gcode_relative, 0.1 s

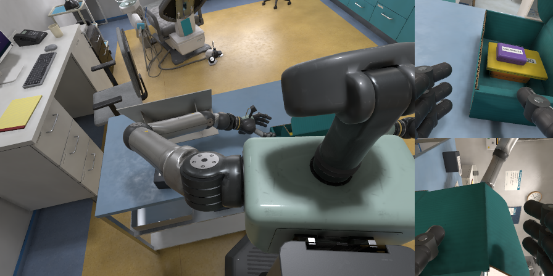R 375 -210 225, -1 100 0, -2 0 100, 86, tips 0 -53 145, 23 51 147, 0 51 147, -23 51 147. L 511 27 87, 15 -90 -42, -97 -22 12, 71, tips 0 46 144, 23 -42 147, 0 -43 147, -23 -43 147. Base. Camera -162 157 893, 60 15 -78, 7 -99 -13

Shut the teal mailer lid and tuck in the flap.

T1 G91 G1 X0.8 Y-0.5 Z0.1 A0.0 B0.0 C0.0 S86.0
T2 G91 G1 X0.0 Y0.0 Z0.0 A0.0 B0.0 C0.0 S69.0
